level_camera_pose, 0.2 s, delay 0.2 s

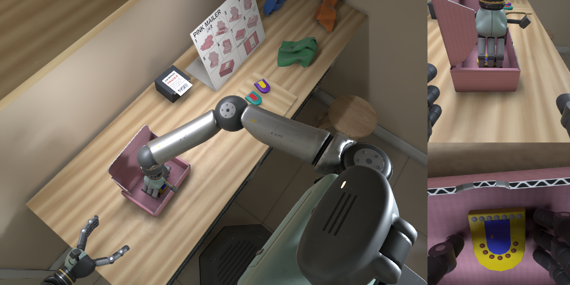R -155 1156 326, -1 100 0, -54 0 -84, 69, tips 0 -45 145, 23 43 147, 0 43 147, -23 43 147. L -289 1026 112, 57 34 75, 79 1 -61, 119, tips 0 69 145, 23 -68 147, 0 -68 147, -23 -68 147. Base. Camera 1999, 5 91 40, 100 -5 0
R461789331499600500446500416069t500500500i500500500m500500500r500500500 L428757278557534575579501439119t500500500i500500500m500500500r500500500 B500500500

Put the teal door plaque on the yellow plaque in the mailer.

R461788332499600500446500416070r500501500 L428757278557534575579501439120t500501500
